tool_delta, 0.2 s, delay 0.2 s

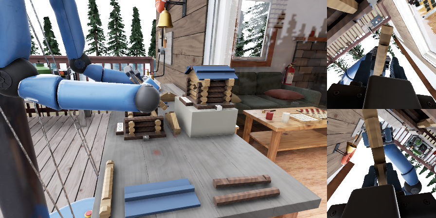R -74 145 702, -14 7 99, -69 71 -15, 22. L -42 189 765, 28 7 -96, 69 -71 15, 39. Base. Camera 362, 1 31 95, 100 -2 0

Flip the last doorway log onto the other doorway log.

R500500500500500500478 L500500524500500500500 B500500500
